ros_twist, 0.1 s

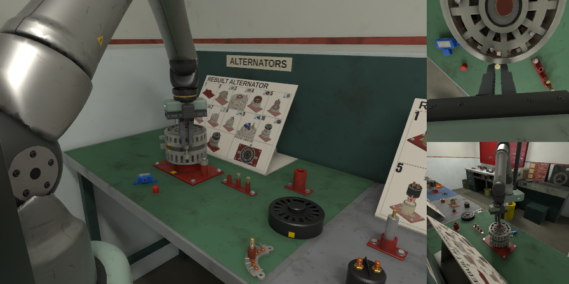R 533 -294 127, 0 0 -100, -3 -100 0, 9. Base. Camera -272 -118 404, 90 -29 -32, -31 -95 -1

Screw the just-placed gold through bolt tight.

twist: {linear: {x: 0.006, y: 0.014, z: 0.000}, angular: {x: 0.00, y: 0.00, z: -2.06}}
gripper: {position: 0.006}
cmd_vel: {linear: {x: 0.000, y: 0.000}, angular: {z: 0.00}}
